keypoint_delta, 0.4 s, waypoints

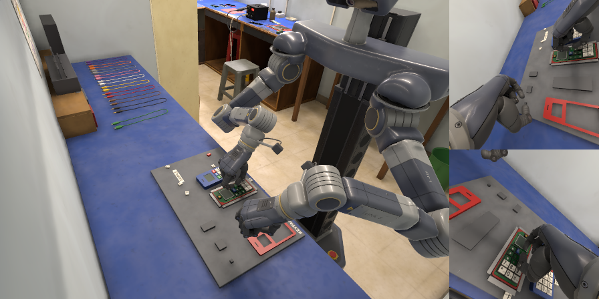R 56 636 626, 3 100 -2, -81 1 -59, 1, tips 18 35 106, 19 57 108, 6 45 63, -10 43 56, -22 41 51. L 99 568 407, 0 100 0, 95 0 -31, 7, tips 18 -31 106, 18 -63 107, 7 -43 74, -10 -40 66, -22 -39 60. Base. Camera 673, 3 61 79, 100 -4 0

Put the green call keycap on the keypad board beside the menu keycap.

R507507483496500495501499502t501504498i500496498m500499501r500500500l500500500 L500500500t500500501i500500500m500500500r500500500l500500499
